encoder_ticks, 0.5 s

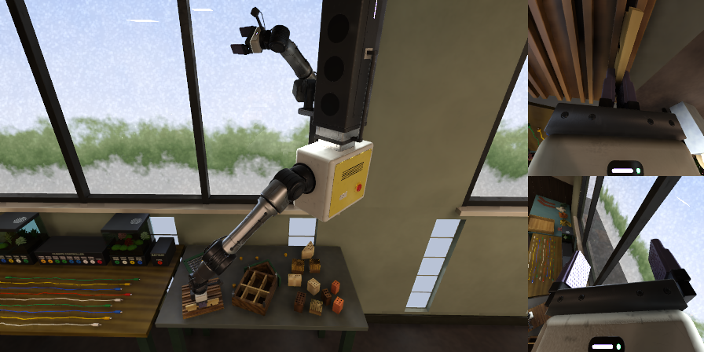R joints 142 -8 -60 60 56 -75 17, 400 175 1212, 90 44 -1, 36 -72 59, 94. L joints 12 55 -60 62 70 -38 -110, 300 540 49, 0 0 -100, -91 41 0, 7. Torso joints 702. Base. Camera -566 891 1189, 67 -59 -44, -66 -75 0
3666,1960,1360,2733,2690,1199,2242,94,2183,2677,1369,2755,2843,1612,796,7,702,0,0,2048

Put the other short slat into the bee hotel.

3666,1960,1360,2733,2691,1199,2242,94,2158,2785,1384,2950,2785,1568,983,0,702,0,0,2048
